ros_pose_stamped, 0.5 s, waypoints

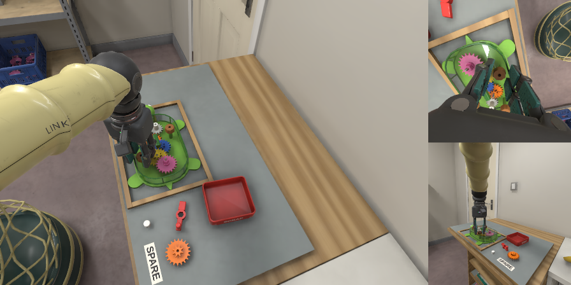R 694 -201 81, 1 0 -100, -74 67 0, 32. Camera 668 -559 594, 32 49 -81, 88 -48 6
pose: {position: {x: 0.6943, y: -0.2008, z: 0.0809}, orientation: {x: -0.406, y: 0.914, z: -0.001, w: 0.003}}
gripper: {position: 0.0321}

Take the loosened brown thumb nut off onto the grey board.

pose: {position: {x: 0.6942, y: -0.2007, z: 0.0812}, orientation: {x: 0.116, y: 0.993, z: 0.000, w: 0.004}}
